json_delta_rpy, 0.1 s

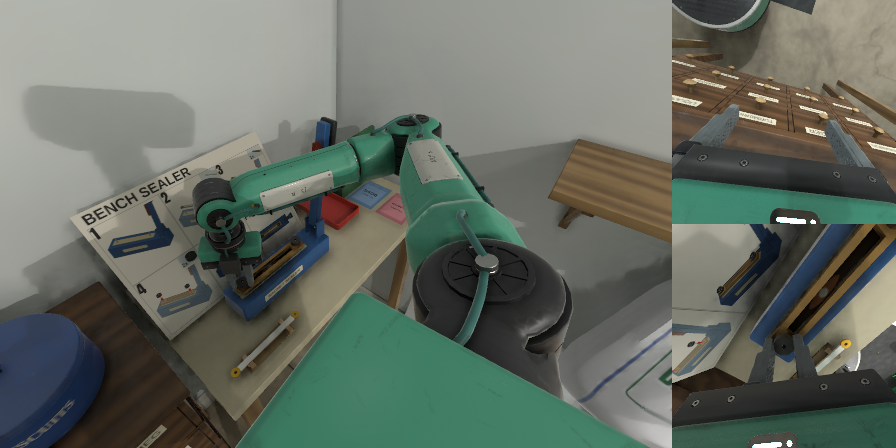R 497 -293 89, -1 0 -100, -73 -68 1, 23. L 396 421 148, 0 0 -100, 0 100 0, 110. Base. Head -56 43. Camera 110 -68 629, 40 -61 -68, -83 -56 1

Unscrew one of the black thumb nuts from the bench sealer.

{"right": {"position": {"x": -0.1, "y": 0.8, "z": -0.2}, "rotation": {"roll": 0.0, "pitch": 0.1, "yaw": 5.0}, "grip": 0.14}}
